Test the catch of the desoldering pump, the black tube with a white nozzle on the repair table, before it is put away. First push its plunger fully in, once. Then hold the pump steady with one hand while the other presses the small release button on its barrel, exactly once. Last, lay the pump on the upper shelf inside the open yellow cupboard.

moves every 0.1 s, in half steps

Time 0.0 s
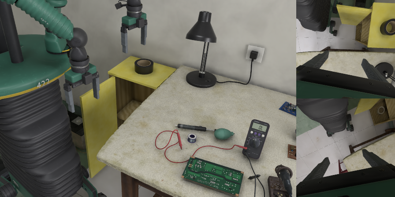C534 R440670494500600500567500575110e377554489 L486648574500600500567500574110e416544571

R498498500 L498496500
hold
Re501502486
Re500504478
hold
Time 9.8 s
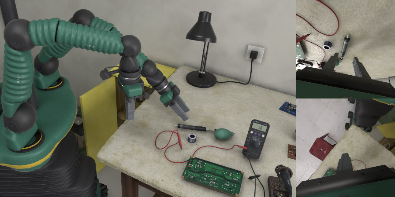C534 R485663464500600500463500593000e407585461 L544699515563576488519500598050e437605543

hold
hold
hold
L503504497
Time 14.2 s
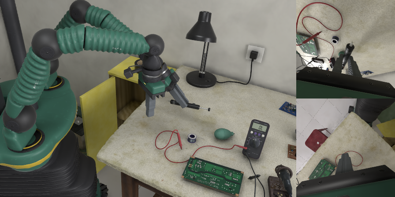C534 R502666472499600500456499590000e426592460 L541683513561576478534500594018e433599554

R555506532499494498500 L416470513498538501500
R550508533499494498500 L414476512498540501500
R540510537500494497500 L414478512498538501500
R527512537500494497500 L413478513498538501500
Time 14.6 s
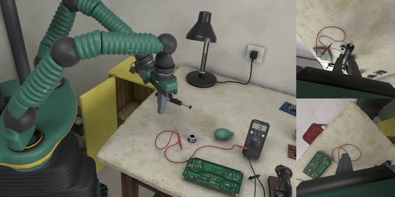C534 R513668479499600500452500588000e437599463 L524678516553576463557500582018e423593570

R510514539 L413478513500538500500
R496516538 L413480513498540501500
R485514534 L414480512498538501500
R482512531 L419478510498536501500
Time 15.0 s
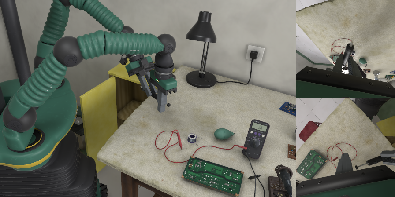C534 R513672488500600499450500587000e438600466 L504674519540577450579499561018e412591582

R483510526 L430482508498530501500
R487508519 L450486507498522501500
R491504511 L469490504498514501500
R495500504
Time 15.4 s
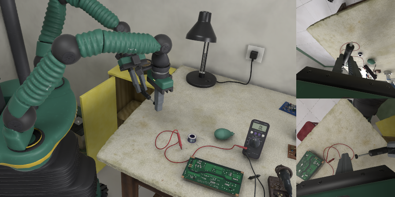C534 R511674492500600499450500587000e437599467 L495672520532576444587500550018e407591588

hold
hold
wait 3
R497498497 L496498498
R498498494 L496498495
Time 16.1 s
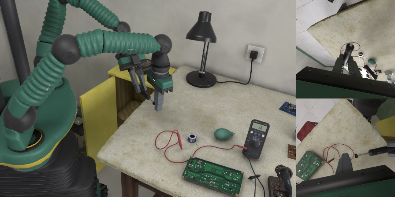C534 R511674492500600500450500587000e437599467 L495672520532576444587501550018e407591589

hold
hold
hold
R491496511500498500500
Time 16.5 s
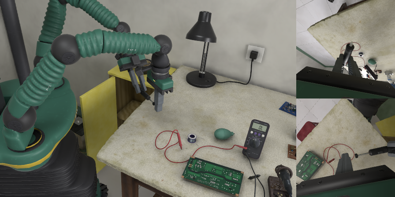C534 R511674491500600500450500587000e437599467 L495672519532576444587501550018e407591589

R486496523
R483496529
R483496529
R481498527
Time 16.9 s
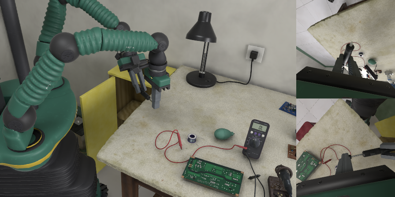C534 R508674496500600499450501587000e435598469 L495672520532576444587501550018e407591589

R481498530
R481496530
R481496530
R481496527
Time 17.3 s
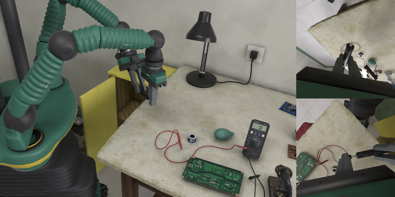C534 R505674501500600499450501587000e434597470 L494672520531577444587501550018e407591589

R483496526
R484496525
R486496523
hold
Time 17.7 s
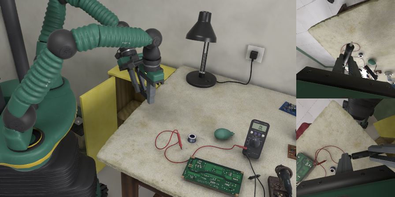C534 R504674504501600498450502587000e433597471 L494672521531577444587501550018e406591589

R489496512504498502500
hold
hold
hold
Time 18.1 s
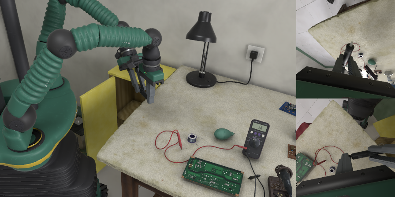C534 R504674504501600499450502587000e433597471 L494672521531577444587501549018e406591589

R497496500
R504492489
R508482482505500503500 L502498490
R508470479508500503500
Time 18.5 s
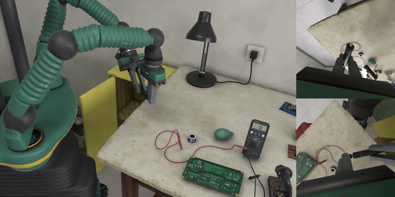C534 R505672502499600501450499586000e434597470 L495672520532576444587501550018e407591589

R501458492514500507500
R489452512519500510500
R476466537521500511500
R468486555521500511500
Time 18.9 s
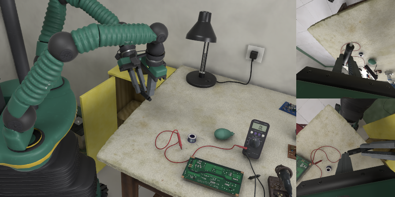C534 R502665506493599514450484585000e434598468 L495672519532576444587501550018e407591589

R467498556518500511500
R472502546515500508500
R483508526510500505500
R491512508
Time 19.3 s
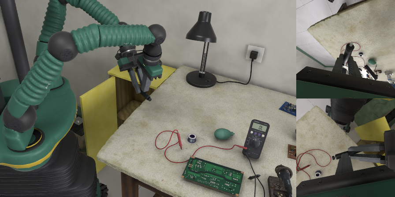C534 R498666514488597522451475584000e434597468 L495672520532576444587501550018e407591589

R497512500501500502500
R499508498
R499506498
R499506498
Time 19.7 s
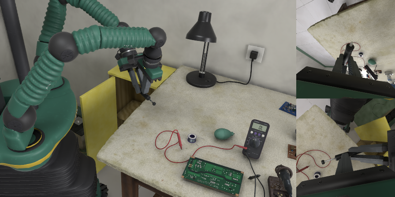C534 R498668514487597522451474583000e435598468 L495672520532577444587501550018e407591588

hold
hold
hold
R499486496
R501470492500500500514
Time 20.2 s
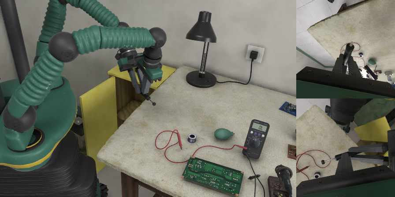C534 R498668514487597523451474583000e435598468 L495672519532577444587501550018e407591588

R496454477499502498508
R491446460495502497521 L496498501
R483456432490504495500 L493500514503496503500
R474472411488508495528 L488502532505490506500
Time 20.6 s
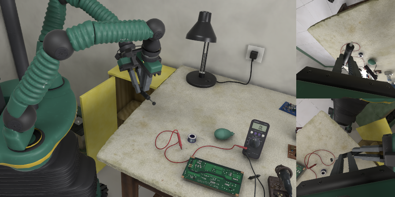C534 R497659506489598519452478585021e430594466 L495673521532577445586501551018e406591588

R470482399486508493500 L481506557509484511500
R467482396486508493517 L475510581513478515500
R467484396485508495500 L471512597514474519500
R470484399485508495514 L469514604516470521500
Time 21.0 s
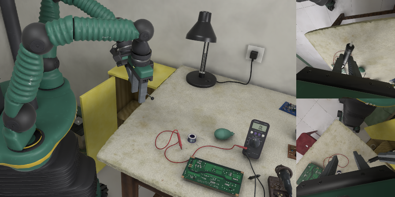C534 R491656485495599511457489590052e417588462 L490675536531584455577505563018e398587584

R472484405485508495500 L468514606516470521500
R474486413486506493505 L468514606516470521500
R480488435489504496500 L466514607517470520500
R486490457493504498500 L466514607517470520500
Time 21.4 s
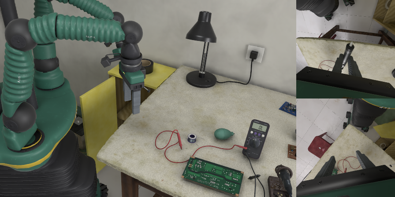C534 R486653467500600502461498592070e408585461 L484678559527592471561507579018e393585576

R494494478 L468516606516470521500
L468518603516470521500
L468528603516468518500
R497498500 L470536599515468517500
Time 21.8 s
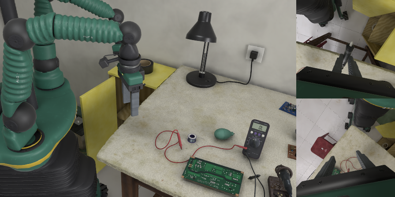C534 R485653464500600501462500593070e407585461 L477683580518597485541506591018e395585576

L473550590513466515500
L478564584513464512500
R498498501 L483580571511464509500
L488590559510466505500
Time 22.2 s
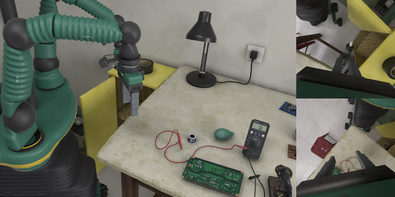C534 R485653464500600500462500593070e407585461 L473695596512599495519502598018e399589587

L493598543506468500500
L498602531506468498500
L500606521505470496500
L503606516505472493500e563542532
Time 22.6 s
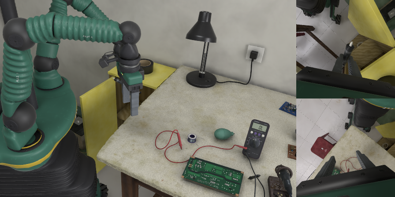C534 R485653465500600500462500593070e407585461 L472716605511599501496499600018e410596596

L503608513503474492500e571546523
L505608512502474493500
L503606513502474493500
L503606513503472492500
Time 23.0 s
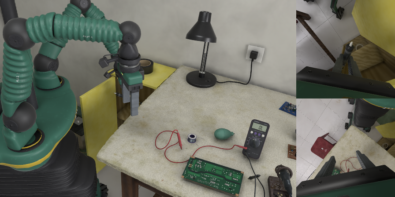C534 R485653465500600500462500593070e407585461 L473743608515599504474499597018e426606600

L503606513503472492500
L506604516505474493500
L513602526508474491500
L517598538509474486500
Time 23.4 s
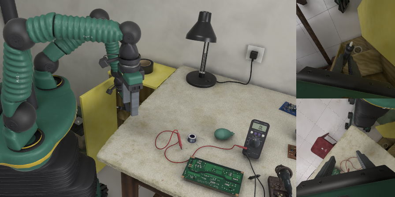C534 R485653465500600500462500593070e407585461 L475766612518598509455500589018e447623592

L525590553514474482500
L531582563517474480500
L541570573520476477500
L546560582522478473500
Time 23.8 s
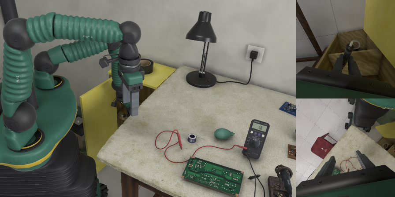C534 R485653465500600500462500593070e407585461 L481784625528593523439499579018e459646586

L550548587523480472500
L551542588524482473500
L550538584524484476500
L546538577521488479500
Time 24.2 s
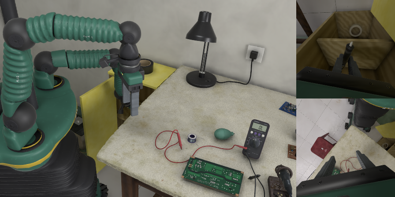C534 R485653465500600500462500593070e407585461 L490794641538584539429499571018e461667583

L537536563515492484500
L530536549508496491500
L522532534
L516524524503500497500
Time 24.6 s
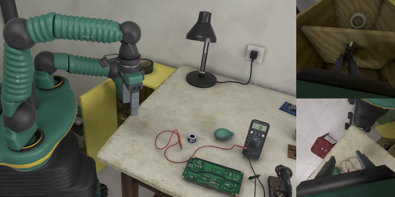C534 R485653465500600500462500593070e407585461 L497803655542577548425500566018e457682586

L508510512
hold
hold
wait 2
L502496499
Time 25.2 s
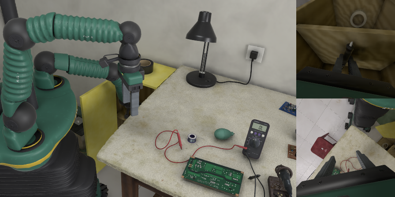C534 R485653465500600500462500593070e407585461 L499805656543576549425500566018e456685586

hold
hold
L500494500
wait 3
L501498502
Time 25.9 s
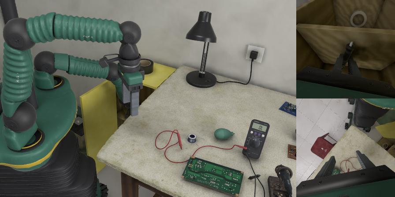C534 R485653465500600500462500593070e407585461 L499805656543576549425500567018e456685586

L503502503
L501504504
L501504504498500501500
L501504504
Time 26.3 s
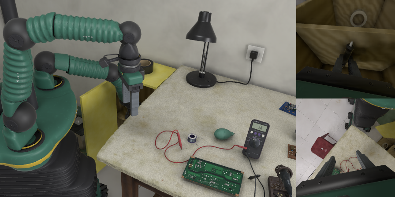C534 R485653465500600500462500593070e407585461 L499806657543576549425500567018e455687587

L501504504
L501504502
L500504500
L499506498
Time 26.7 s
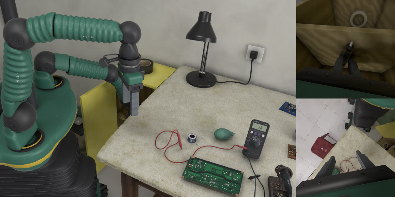C534 R485653465500600500462500593070e407585461 L500808658543577548425500567018e454689588

L499496498
hold
hold
hold
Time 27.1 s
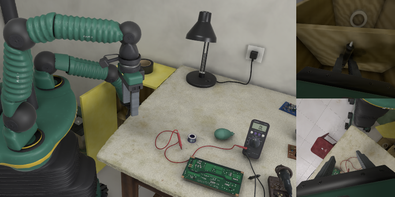C534 R485653465500600500462500593070e407585461 L500808658543577548425500567018e454689588

hold
hold
L499496498500500500526
hold
hold
